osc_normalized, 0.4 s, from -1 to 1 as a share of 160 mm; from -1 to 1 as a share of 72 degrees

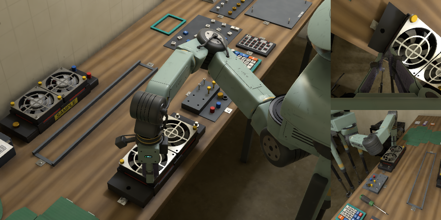R 500 230 82, 0 0 -100, 57 -82 0, 14. Base. Camera 20 813 1025, 43 -59 -68, -80 -60 1

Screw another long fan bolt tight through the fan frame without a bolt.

[-0.033, 0.017, 0.000, -0.001, -0.001, 0.710, 0.77, 0.000, 0.000, 0.000]
